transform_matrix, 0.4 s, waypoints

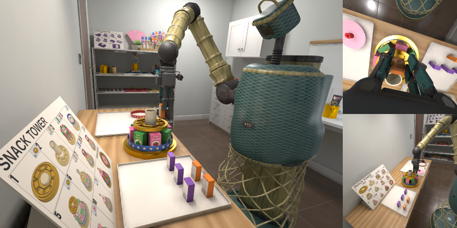R 529 -226 197, 0 0 -100, 30 95 0, 35. Camera 1007 442 400, -58 -76 -29, -80 60 5
matrix: -0.953 0.303 -0.002 0.529 0.303 0.953 -0.001 -0.226 0.001 -0.002 -1.000 0.197; gripper: 0.035

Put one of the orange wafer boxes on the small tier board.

matrix: -0.953 0.302 -0.001 0.528 0.302 0.953 -0.002 -0.225 0.000 -0.002 -1.000 0.190; gripper: 0.033
